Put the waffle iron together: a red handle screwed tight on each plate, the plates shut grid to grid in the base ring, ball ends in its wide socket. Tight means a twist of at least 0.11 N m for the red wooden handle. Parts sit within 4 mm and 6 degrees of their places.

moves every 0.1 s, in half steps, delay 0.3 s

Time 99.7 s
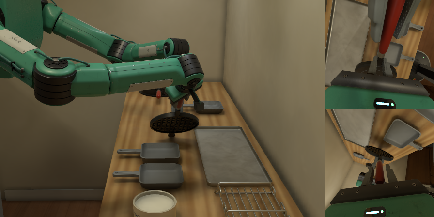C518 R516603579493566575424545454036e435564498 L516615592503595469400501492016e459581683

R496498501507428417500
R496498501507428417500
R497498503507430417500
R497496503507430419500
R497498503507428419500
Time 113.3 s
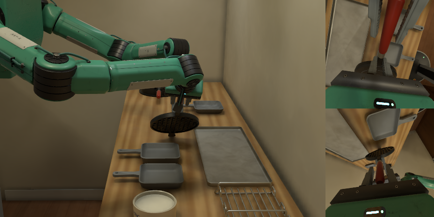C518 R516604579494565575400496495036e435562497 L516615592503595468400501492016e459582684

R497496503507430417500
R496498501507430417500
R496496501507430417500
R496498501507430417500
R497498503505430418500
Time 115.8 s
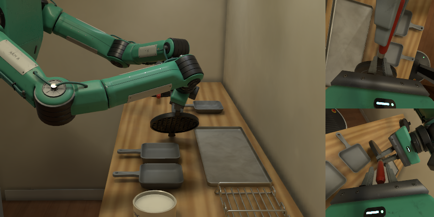C518 R516604579494566575537432563036e433579504 L516615592503595468400501492016e459582683

hold
R496498501498516517500
R496498501495542549500
R496498501493562572500e505484496
R496498501493570581500
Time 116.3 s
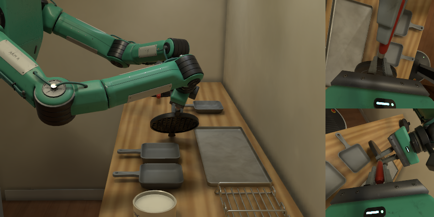C518 R516604579494565575539432562020e433579505 L516615592503595469400501493016e459582683

R494498500493572583500
R496498501492572583500
R496498501492570583500
R496498501493570581500
R496498501491570581500
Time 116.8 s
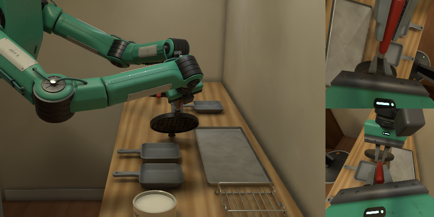C518 R516604579494565576592474529020e433576503 L516615592503595469400501493016e459582683

R496496501492570583500
R497496503492572583500
R496498501492572583500
R496498501493570583500
R497498503493570583500
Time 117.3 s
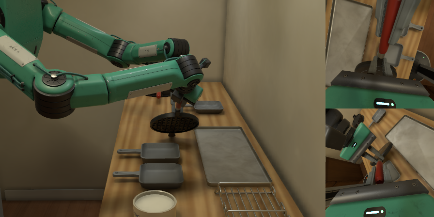C518 R516604579494565575577551462020e433573501 L516615592503595468400501492016e459582683

R499496502491570581500
R497496503492570583500
R497498503493570583500
R499498502493570581500
R499498502493570583500
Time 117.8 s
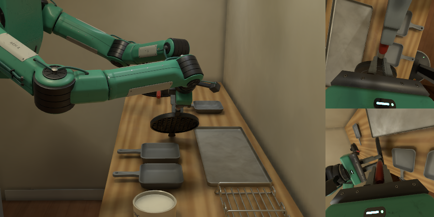C518 R516603580493565575490575434020e434569500 L516615592503595468400501492016e459582683

R499498502492572583500
R498498501491570581500
R496498501493572583500
R498498501493570581500
R498498501491570581500
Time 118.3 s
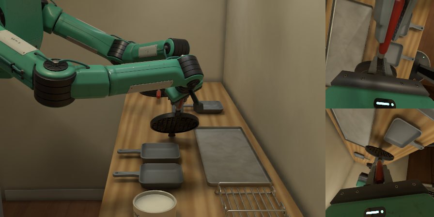C518 R516604580493565576412532465020e435565498 L516615592503595469400501492016e459581683

R498498501491570581500
R496498501492572583500
R496498499493556564516e509476502
R496498501496528532500
hold
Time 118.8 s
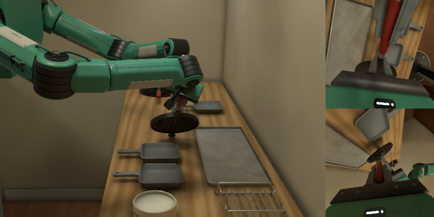C518 R516604580494565576412461527020e435560497 L516615592503595469400501492016e459582683

hold
hold
hold
R497496503501484481500
R497496503503458449500
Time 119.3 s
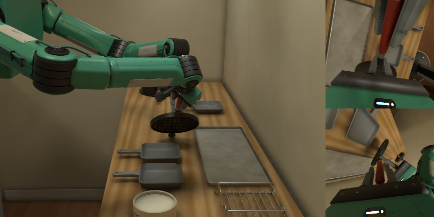C518 R516604579494565576429444543036e436557496 L516615592503595468400501492016e459582683

R497498503505436426500
R497496503505430420500
R497498503505428418500
R499496502507428417500
R497498503507428417500
